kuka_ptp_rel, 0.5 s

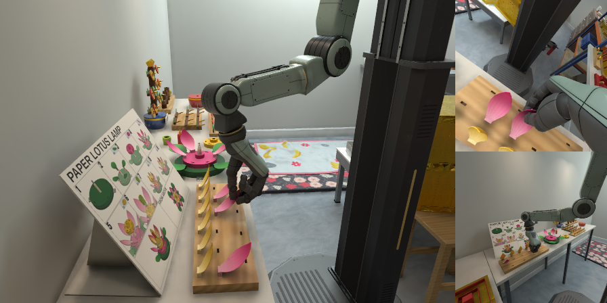R joints -22 3 82 8 -100 -150, 402 133 79, 33 -5 -94, -93 12 -34, 0, tips 19 49 148, 31 65 150, 8 65 150, -14 48 75. Torso joints 834. Base. Camera 572 877 517, -18 -91 -38, -98 20 0

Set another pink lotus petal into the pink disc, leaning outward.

PTP_REL {A1 0.37, A2 -0.76, A3 4.76, A4 0.37, A5 -3.81, A6 1.48}
SET_ring({ring_x 0.0, ring_y 1.5, ring_z -4.2})
